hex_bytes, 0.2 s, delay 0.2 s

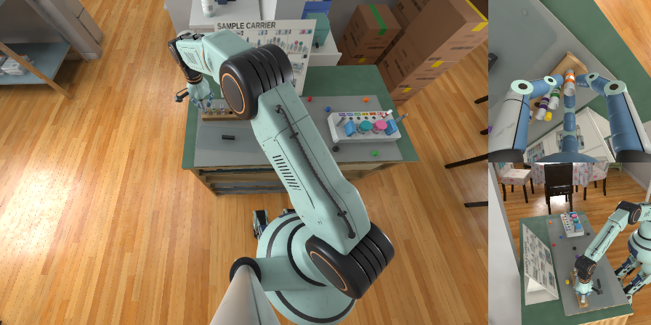R -178 590 498, 1 100 0, -24 0 97, 22, tips 0 -19 146, 16 9 146, -17 10 146. Base. Camera 1493, 0 93 36, 100 0 0

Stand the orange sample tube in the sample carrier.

800800800800800800E6C8008218007EC7F38008137F2800800800800
